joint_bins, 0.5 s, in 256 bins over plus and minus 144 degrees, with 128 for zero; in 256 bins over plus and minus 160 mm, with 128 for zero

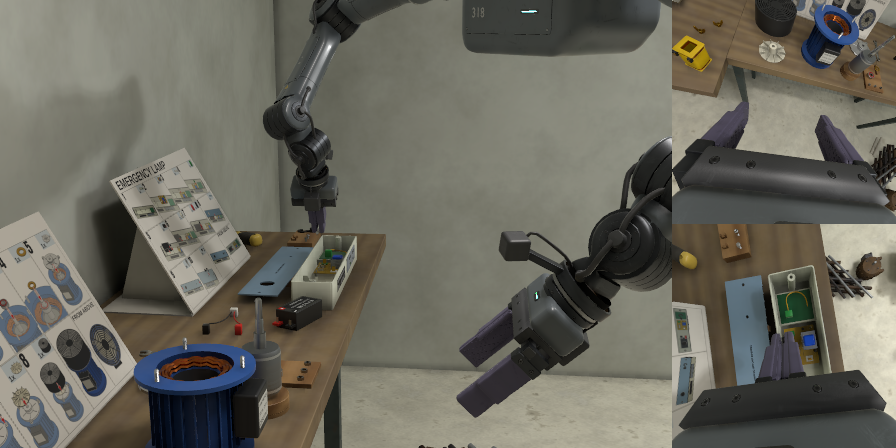R joints 37 76 -87 105 -72 -37 68, 182 -526 934, -26 -39 -88, -82 57 -1, 5. L joints -8 66 -9 85 -41 14 -134, 466 464 1012, 54 -48 -69, -58 -81 10, 94. Torso joints 629. Base. Camera 974 1170 1383, -43 -87 -23, -90 45 -2

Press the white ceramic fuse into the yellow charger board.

127 123 127 124 129 127 129 0 128 128 128 128 128 128 128 255 128 128 128 128
